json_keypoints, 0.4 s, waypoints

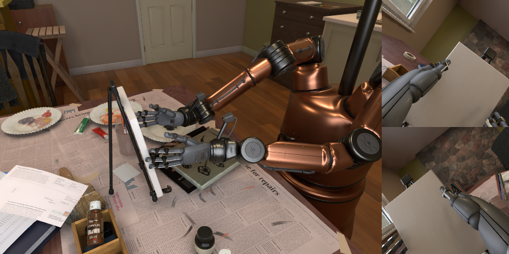R 760 -46 918, 62 78 7, 77 -62 15, 31, tips 58 74 73, 27 113 88, 5 121 93, -18 114 89. L 773 46 925, 48 -88 3, -87 -48 -7, 31, tips 57 -74 72, 28 -113 88, 4 -121 93, -19 -114 89. Camera 977 580 1315, -39 -76 -52, -88 47 -1
{"right": {"points": [685.9, -139.9, 908.6, 740.8, -30.3, 913.8, 779.8, -62.0, 921.4], "thumb": [57.7, 74.0, 72.5], "index": [27.3, 113.4, 88.1], "middle": [4.8, 121.4, 93.4], "ring": [-18.1, 114.2, 89.2]}, "left": {"points": [715.5, 151.5, 922.1, 751.3, 34.2, 923.7, 795.6, 58.7, 927.2], "thumb": [57.4, -74.0, 72.5], "index": [27.7, -113.4, 88.1], "middle": [4.4, -121.2, 93.1], "ring": [-18.6, -114.5, 89.3]}}

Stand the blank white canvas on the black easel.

{"right": {"points": [685.2, -151.7, 911.1, 738.5, -41.8, 917.0, 775.0, -69.7, 924.1], "thumb": [57.8, 74.1, 72.6], "index": [27.5, 113.5, 87.9], "middle": [5.6, 112.6, 100.2], "ring": [-17.1, 107.3, 95.1]}, "left": {"points": [716.6, 162.3, 924.0, 750.8, 44.9, 926.4, 792.2, 66.4, 929.7], "thumb": [57.6, -73.8, 72.5], "index": [27.8, -113.6, 87.9], "middle": [4.9, -112.9, 99.2], "ring": [-18.0, -107.1, 95.2]}}
